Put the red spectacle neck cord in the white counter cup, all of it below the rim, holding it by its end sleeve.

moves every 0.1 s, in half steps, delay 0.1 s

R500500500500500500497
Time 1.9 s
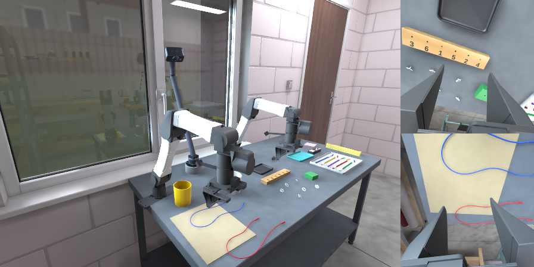C516 R514614414498600503568499574075 L614614523499600500567501574075

R504500501500496500500
R512500502500490500493
R524500503500480498500
R539502508500468498493
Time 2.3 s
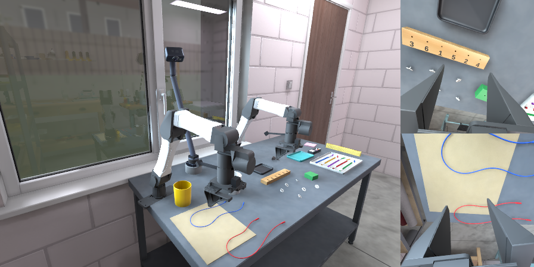C516 R515614415499600503565499576065 L614614523499600500567501574075

R547506513500460500500
R548510517500458500493
R548512517502458500500
R547512513502458502493
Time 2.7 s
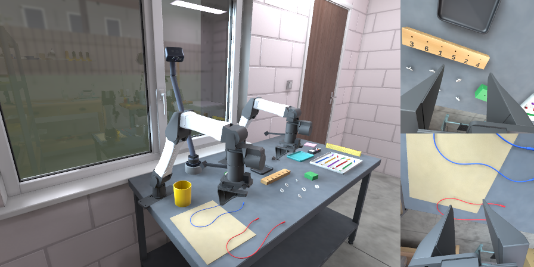C516 R524614417500600502544498590051 L614614523499600500567501574075

R549516511500458502500
R548520515500458500493
R548524517500458500500
R548526515500458500493
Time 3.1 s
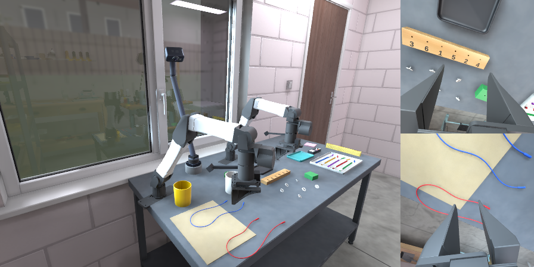C516 R533617419500600502517498598037 L614614523499600500567501574075

R551528512498458500500
R553532512498458500500
R557538512498458498500
R555546510498458498500
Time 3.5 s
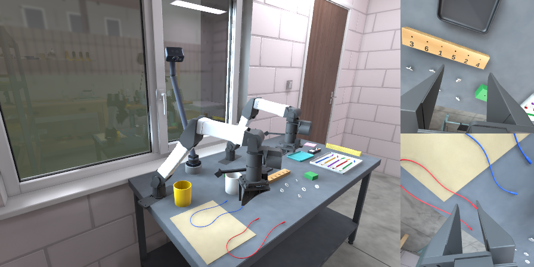C516 R541621423499600502490498599030 L614614523499600500567501574075

R555550508496458497500
R557554508496458497500
R555556508496458497500
R552558506496460499500
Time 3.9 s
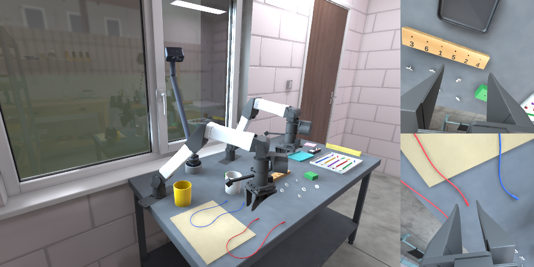C516 R551629425500600501463499593030 L614614523499600500567501574075

R540552502496470499500
R530540500498480500500
R518524499498488500500
R512516498
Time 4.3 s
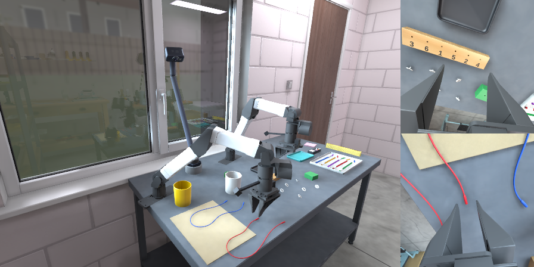C516 R557637426500600501448499585030 L614614523499600500567501574075

R508512499
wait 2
R506516499
R507520497498498500500
R505526497498500500500
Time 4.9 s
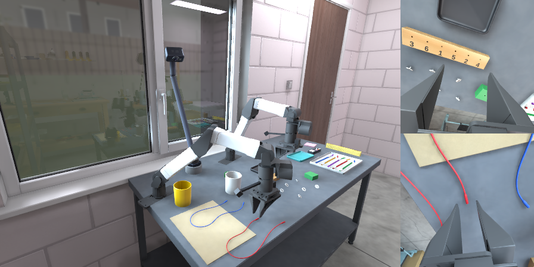C516 R557637426501600501447500585030 L614614523499600500567501574075

R500530498498500502490
R498528500499500504500
R500524498
R502524498
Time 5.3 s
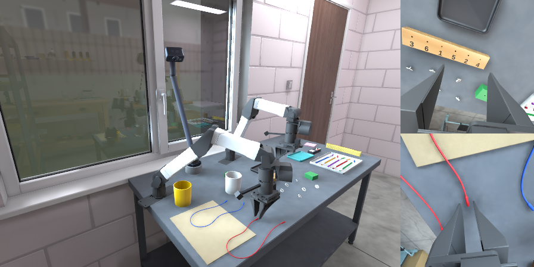C516 R558640425501600501447500585020 L614614523499600500567501574075

R502524498
R502524500
R498524498
R496522497
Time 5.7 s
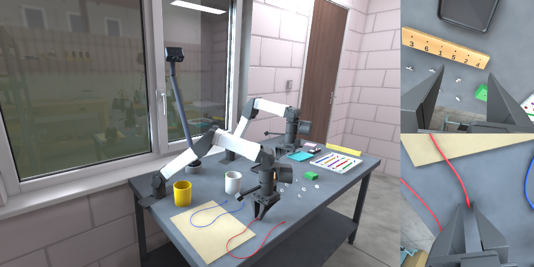C516 R558641425501600500447500585020 L614614523499600500567501574075

hold
hold
R496520501499500504480
hold
hold
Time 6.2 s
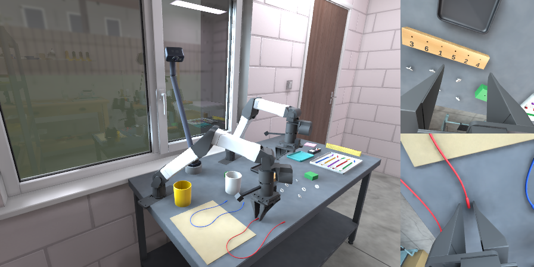C516 R558642425502600500447501585018 L614614523499600500567501574075

R501520496
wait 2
R501508496498500500500
R501496496
R501470496495502493500
R501438494492504487500
R501400494488510474500
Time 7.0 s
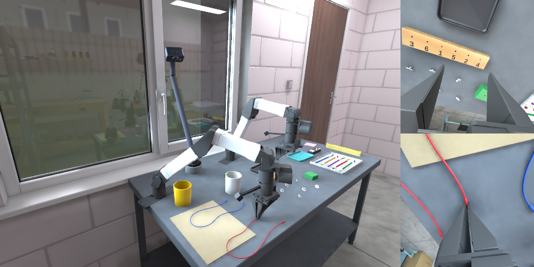C516 R558641426501600500447500585004 L614614523499600500567501574075

R503374496487514466500
R500366500485520461500
R500370502488522460500
R492380503489522462500
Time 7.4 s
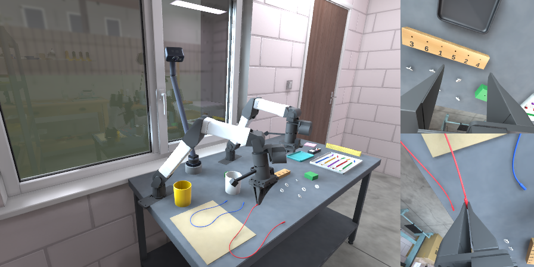C516 R558622426520598493456515588004 L614614523499600500567501574075

R491384507491520462500
R489386504491522462500
R489384506494520461500
R489382508494520459500
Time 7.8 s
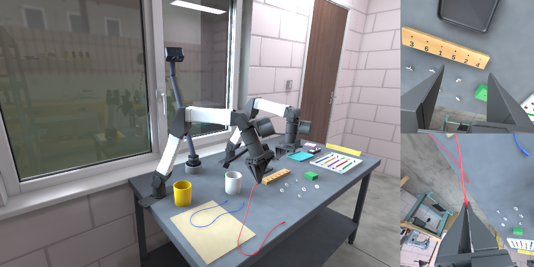C516 R557601426542590484474528592004 L614614523499600500567501574075

R488380510494518459500
R487378508496518457500
R487376508498518457500
R491374509498516455500
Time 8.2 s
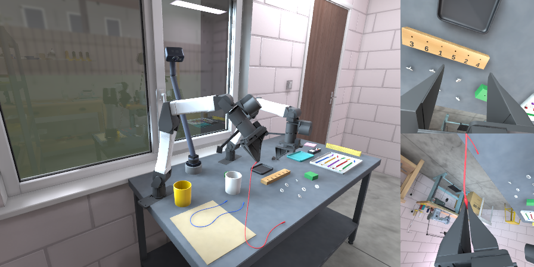C516 R555580428561576477494534594004 L614614523499600500567501574075

R493368507499516453500
R493364505499514451500
R493360505501514450500
R495362505501512452500
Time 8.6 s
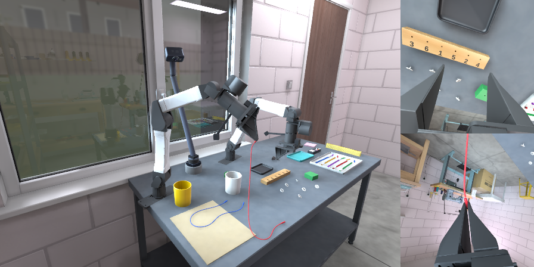C516 R554559430576558471512532594004 L614614523499600500567501574075

R495364505503512452500
R493368503503510450500
R491370505503508450500
R489366508505506450500
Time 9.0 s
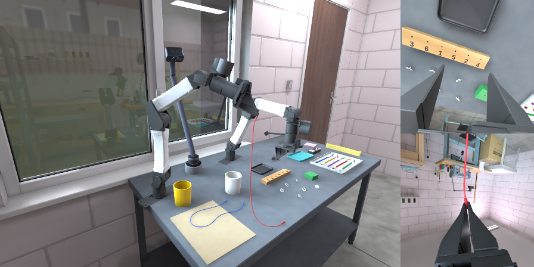C516 R554537430587536467526523594004 L614614523499600500567501574075

R486360514505504450500
R484364524505498450500
R489376531505494454500
R492390543502488458500
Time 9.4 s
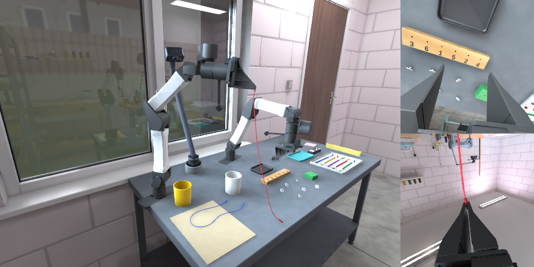C516 R552513433594508466533510594004 L614614523499600500567501574075

R490396557500484458500
R486404567498480459500
R479408576496478461500
R474418583495478465500
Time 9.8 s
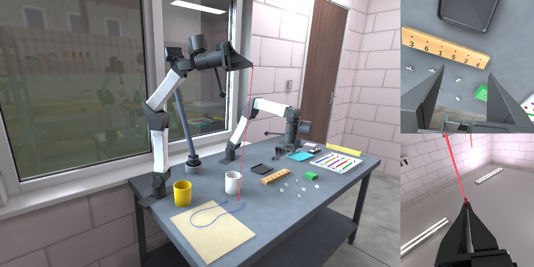C516 R551495442595484474526501596004 L614614523499600500567501574075

R469426586494478469500
R470438580496478473500
R471450573497480479500
R477466563498482488500
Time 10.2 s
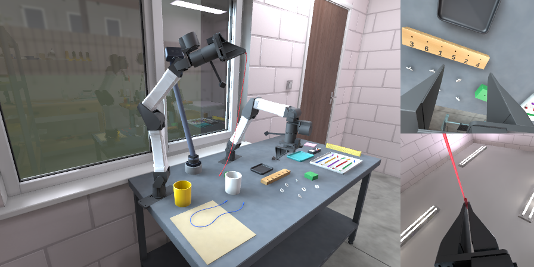C516 R547482458593465489511500599004 L614614523499600500567501574075

R482476556499484494500
R481480548499488494500
R483486544499488496500
R489494537498490498500
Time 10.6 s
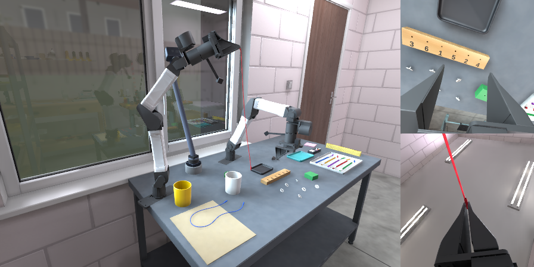C516 R544478470592461501499500600004 L614614523499600500567501574075

R489496531500492498500
R488498525500494498500
R489496519500496498500
R488494510500498498500
